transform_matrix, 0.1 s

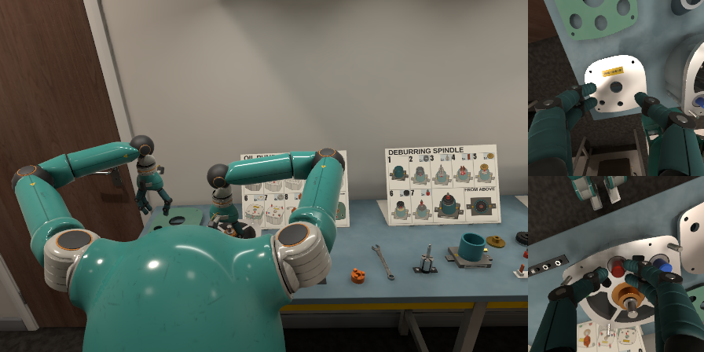R 355 -24 151, 2 2 -100, 28 96 2, 22, tips 0 -20 145, 12 18 146, -12 20 146. L 471 229 204, 2 2 -100, -27 -96 -2, 53, tips 0 36 146, 12 -35 146, -12 -35 147. Base. Camera -506 -210 828, 89 6 -46, 4 -100 -6
right matrix: -0.959 0.282 0.017 0.355 0.282 0.959 0.019 -0.024 -0.011 0.023 -1.000 0.151; gripper: 0.022; thumb: 0.000 -0.020 0.145; index: 0.012 0.018 0.146; middle: -0.012 0.020 0.146
left matrix: 0.962 -0.273 0.015 0.471 -0.273 -0.962 0.021 0.229 0.009 -0.024 -1.000 0.204; gripper: 0.053; thumb: 0.000 0.036 0.146; index: 0.012 -0.035 0.146; middle: -0.012 -0.035 0.147
base: 0.000 0.000 0.000

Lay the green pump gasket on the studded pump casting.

right matrix: -0.985 0.171 0.023 0.361 0.172 0.985 0.022 -0.022 -0.019 0.026 -0.999 0.184; gripper: 0.038; thumb: 0.000 -0.028 0.146; index: 0.012 0.027 0.147; middle: -0.012 0.028 0.147
left matrix: 1.000 0.003 0.011 0.486 0.003 -1.000 0.016 0.237 0.011 -0.016 -1.000 0.205; gripper: 0.054; index: 0.012 -0.035 0.147
